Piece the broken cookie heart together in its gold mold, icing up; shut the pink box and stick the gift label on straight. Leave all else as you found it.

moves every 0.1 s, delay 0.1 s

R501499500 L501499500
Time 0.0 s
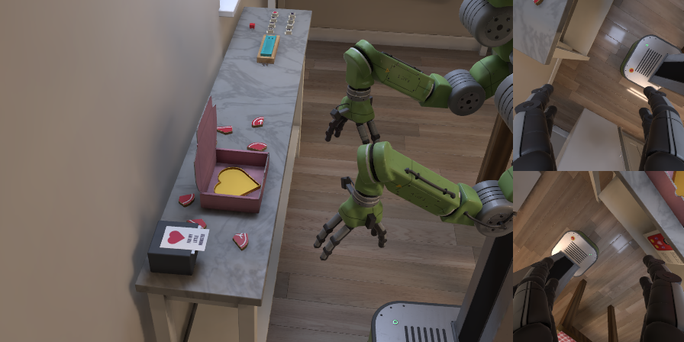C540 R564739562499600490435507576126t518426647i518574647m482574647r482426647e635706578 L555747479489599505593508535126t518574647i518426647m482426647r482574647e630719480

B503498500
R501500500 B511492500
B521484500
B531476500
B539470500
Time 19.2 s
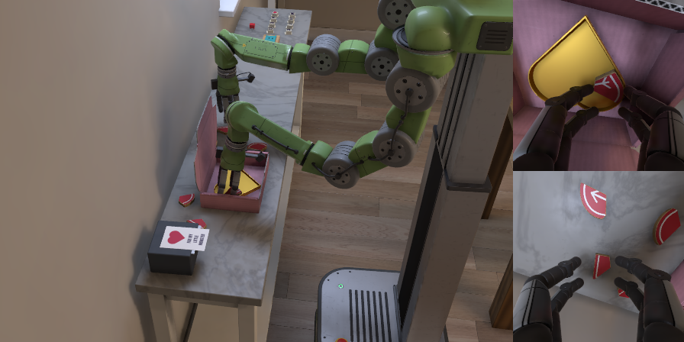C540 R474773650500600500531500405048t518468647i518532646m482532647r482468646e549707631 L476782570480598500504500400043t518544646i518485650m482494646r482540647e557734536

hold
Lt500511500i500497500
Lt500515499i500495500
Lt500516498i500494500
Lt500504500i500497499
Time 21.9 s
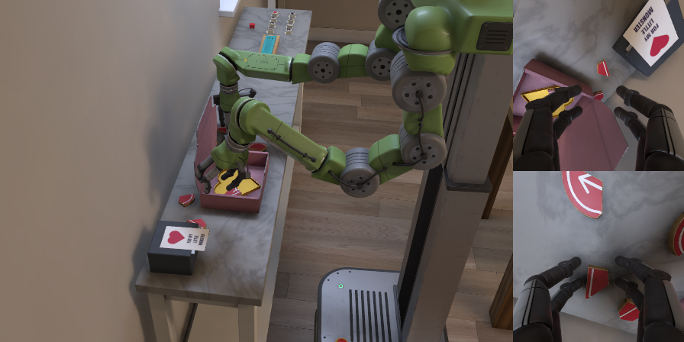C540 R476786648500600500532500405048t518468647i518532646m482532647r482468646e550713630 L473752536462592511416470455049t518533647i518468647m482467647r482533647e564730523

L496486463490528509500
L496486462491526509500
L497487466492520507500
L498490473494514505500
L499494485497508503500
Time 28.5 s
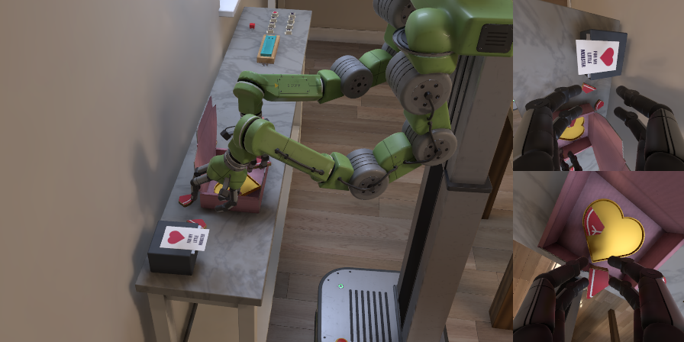C540 R494765574501600501448500586027t518479647i518521646m482523647r482477647e566711606 L470744515454587515412452507049t518533647i518468647m482467647r482533647e566726516

R482529486499478501500m500485495
R491532493499487501500
R497527499r500515495
R500515502
R501504502m500484495r500516495
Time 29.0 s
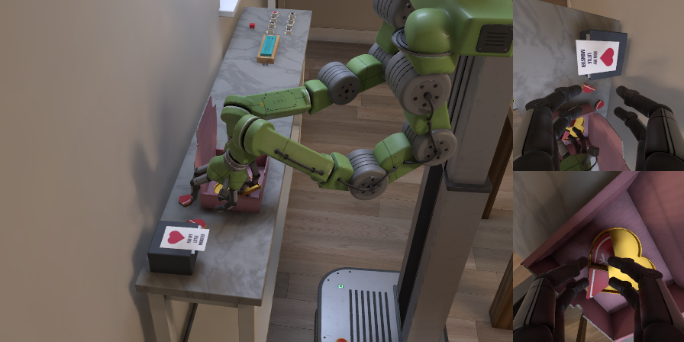C540 R487780569501600500427501568027t518479647i518521646m482523647r482477647e557713601 L470744515454587516412452507049t518533647i518468647m482467647r482533647e566726516

hold
Rr500516494
hold
hold
Rm500483494r500516494
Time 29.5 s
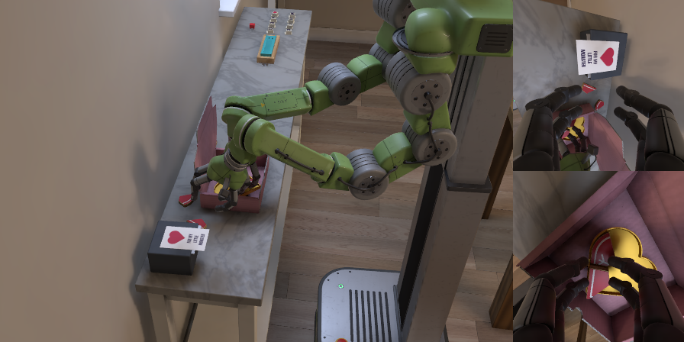C540 R487780569500600500427500569027t518479647i518521646m482523647r482477647e557714601 L470744515454587516412452507049t518533647i518468647m482467647r482533647e566726516

R500499502r500517494
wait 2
Rm500482494
hold
R502500500500500501500
R504501500499500502500r500518494
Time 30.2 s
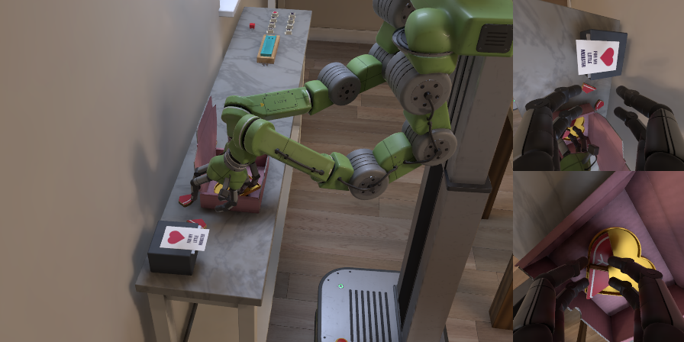C540 R487780569500600500427500569027t518479647i518521646m482523647r482477646e558714601 L470744515454587516412452507049t518533647i518468647m482467647r482533647e566726516

R505503500498499502500
R503504501m500481494
R501504501
hold
Rr500519494
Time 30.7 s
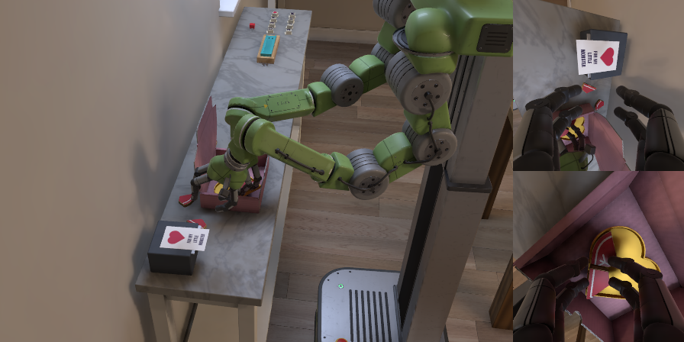C540 R488782569498600498427500568027t518479647i518521646m482523647r482477646e559716602 L470744515454587516412452507049t518533647i518468647m482467647r482533647e566726516

Rm500481493
hold
Rm500480493
Rt500497500i500503500m500483494r500516495
Rt500491500i500509500m500490495r500510496
Rm500492495r500508496
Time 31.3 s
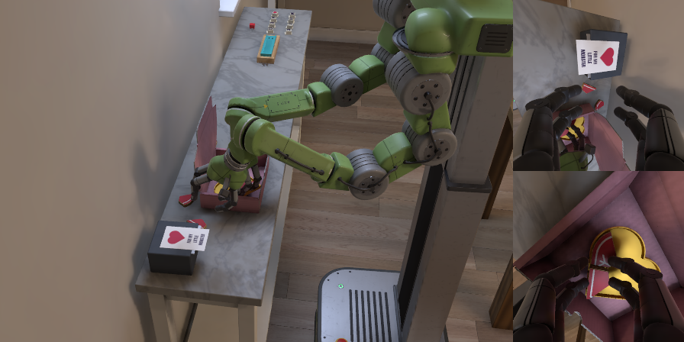C540 R488782569498600498427500568028t518478647i518522646m482523647r482477647e559716602 L470744515454587516412452507049t518533647i518468647m482467647r482533647e566726516

Rm500493496r500507496
Rm500494497r500506497
Rm500496498r500504498
Rm500497499r500503499
Rm500498500r500502499
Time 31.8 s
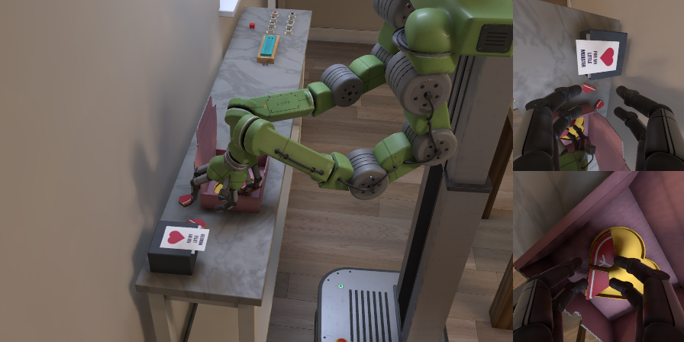C540 R488782569498600498427500568045t518470647i518530646m482524644r482476645e559716602 L470744515454587516412452507049t518533647i518468647m482467647r482533647e566726516

Rm500499500r500501499
Rm500500501r500501500
Rm500501501r500499501
Rm500502501r500498501
Rm500503501r500497501
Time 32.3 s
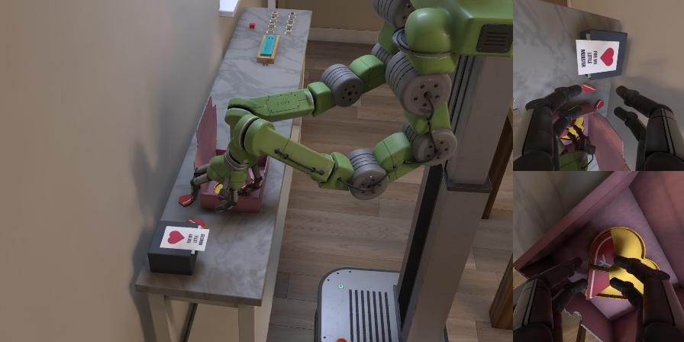C540 R488782569498600498427500568045t518470647i518530646m482525645r482475645e559716602 L470744515454587516412452507049t518533647i518468647m482467647r482533647e566726516

Rm500504501r500496501
Rm500504501r500496501
hold
Rm500502500
hold
R501496501t500497500i500503500m500503500r500497500
R502483501t500494500i500506500m500506500r500494500
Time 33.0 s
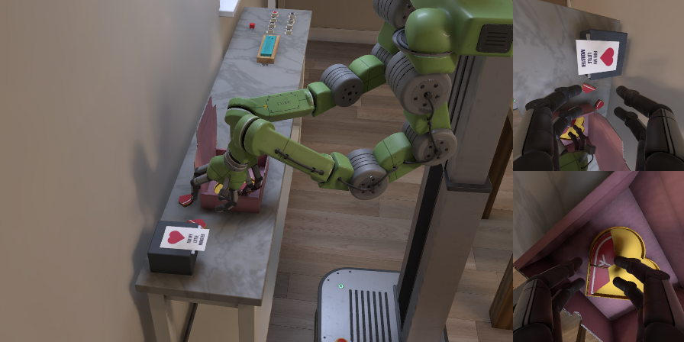C540 R488782569498600498427500568045t518470647i518530646m482530647r482470647e559716602 L470744515454587516412452507049t518533647i518468647m482467647r482533647e566726516

R502470502500502500500
R503464510500512500500
R505466520500522499500
R507477526500528499500
R508489530500531499500
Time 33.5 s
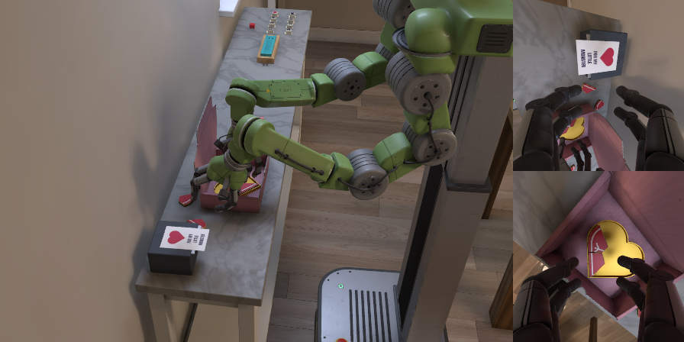C540 R489767573498600498440500580056t518464647i518536646m482536647r482464647e561711604 L470744515454587516412452507049t518533647i518468647m482467647r482533647e566726516

R507496531500532498500
R507499529500531498500
R507500528500531499500
R506500526500531499500
R506499525500531499500
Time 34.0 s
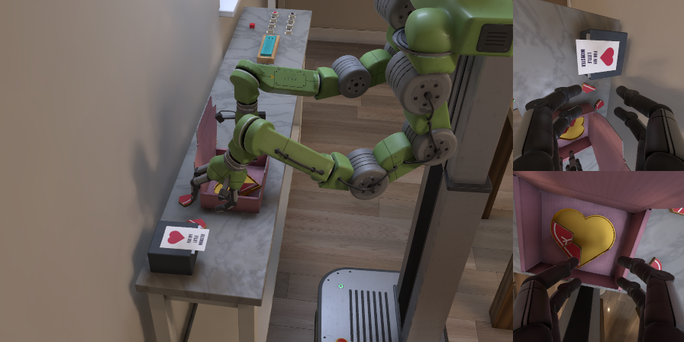C540 R492764589498600498495502600056t518464647i518536646m482536647r482464647e567713611 L470744515454587516412452507049t518533647i518468647m482467647r482533647e566726516

R506500524500531499500
R506500523500531499500
R506500522500531499500
R506500522501531499500
R506500522501531499500
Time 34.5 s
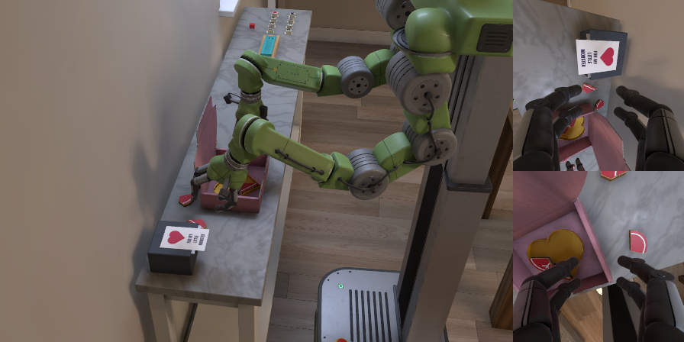C540 R494764602499600498552502585056t518464647i518536646m482536647r482464647e570716615 L470744515454587516412452507049t518533647i518468647m482467647r482533647e566726516

R505499522500530500500
R506499522500530500500
R506500522500531499500
R505500521500531499500
R505499521500531499500
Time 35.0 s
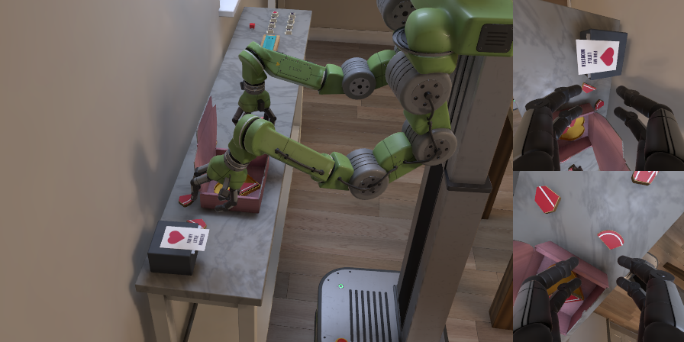C540 R497764614499600499591501541056t518464647i518536646m482536647r482464647e573719618 L470744515454587516412452507049t518533647i518468647m482467647r482533647e566726516

R506500522500531499500
R506500522501530499500
R506499522501530499500
R506499523500531500500
R505499523500531500500
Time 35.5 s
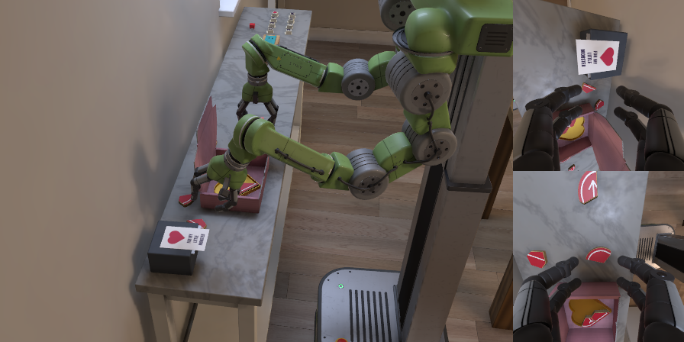C540 R499764628500600499597500476056t518464647i518536646m482536647r482464647e574722621 L470744515454587516412452507049t518533647i518468647m482467647r482533647e566726516

R506500524500531499500
R506500525500530499500
R506500526501530500500
R506499527501531500500
R508500529500531499500e499499507
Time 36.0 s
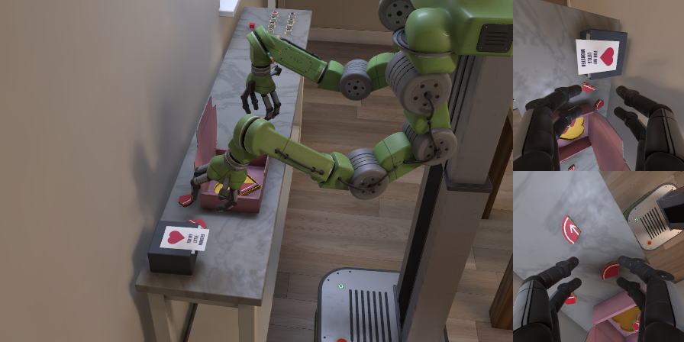C540 R501764640500600499571500430056t518464647i518536646m482536647r482464647e574724624 L470744515454587516412452507049t518533647i518468647m482467647r482533647e566726516

R508503531500530499500e499496505 Le498503500
R507512531501529500500
R507522527501526500500
R505525517501515500500
R502524506
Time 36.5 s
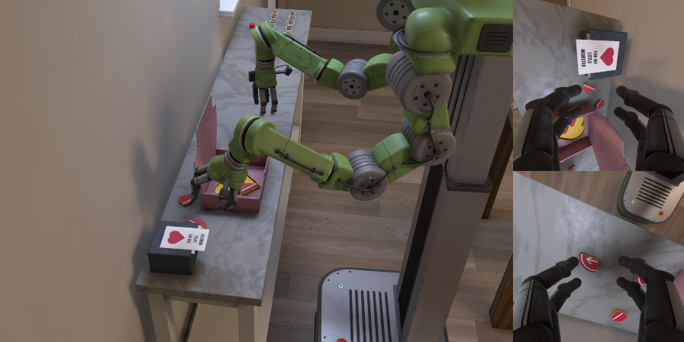C540 R505770657500600499522499402056t518464647i518536646m482536647r482464647e573726628 L470743515454587516412452507049t518533647i518468647m482467647r482533647e565726516

R501514501
R501504499500500501500
hold
hold
hold
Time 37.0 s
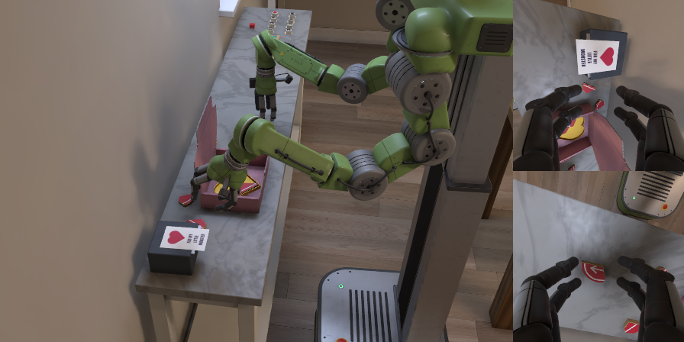C540 R505777658500600500518500402056t518464647i518536646m482536647r482464647e574730628 L470744515454587516412452507049t518533647i518468647m482467647r482533647e565726516

hold
hold
R502499499
Re498503501
hold
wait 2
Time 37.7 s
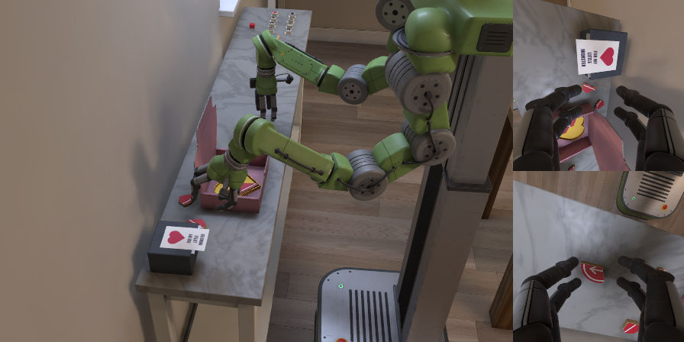C540 R505777658500600500518500402056t518464647i518536646m482536647r482464647e574730628 L470744515454587516412452507049t518533647i518468647m482467647r482533647e565726516

Rt500491500i500497500m500496500r500494500
hold
Rt500491500i500497501r500494500
Rt500492499i500497500m500496500r500494500
R501500500t500493500i500497500m500496500r500494500
Ri500496500r500494500
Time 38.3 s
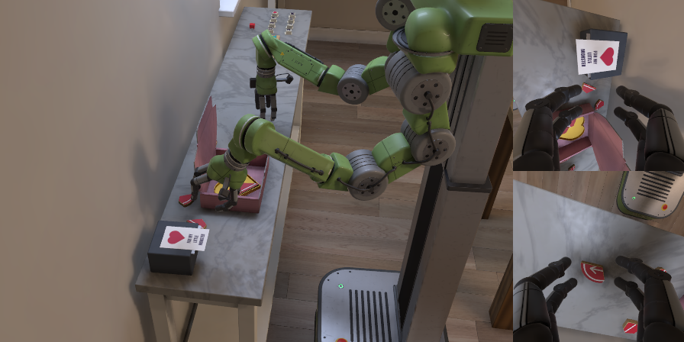C540 R505777658500600500518500402065t518451646i518532647m482531647r482456647e574730628 L470744515454587516412452507049t518533647i518468647m482467647r482533647e565726516

Rt500497500m500496500r500494499
Rt500498500i500496500m500496500r500494500
Ri500496500m500496500
Ri500496500m500496500
Ri500496500m500496500
